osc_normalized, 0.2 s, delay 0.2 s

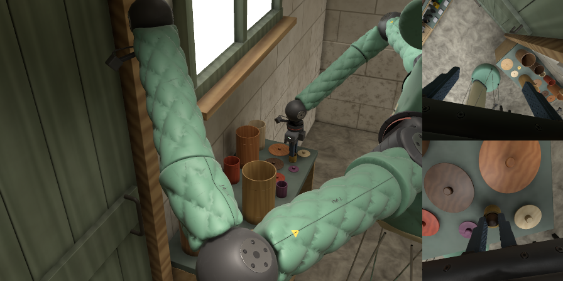R 570 -441 48, 0 -1 -100, 0 -100 1, 20. L 565 458 718, 0 0 -100, 58 -81 0, 110. Camera 23 1156 1220, 43 -71 -55, -87 -49 -4

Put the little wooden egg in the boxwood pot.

[-0.001, 0.001, 0.003, 0.000, 0.000, 0.000, 0.36, 0.000, 0.000, 0.000, 0.000, 0.000, 0.000, -1.00]
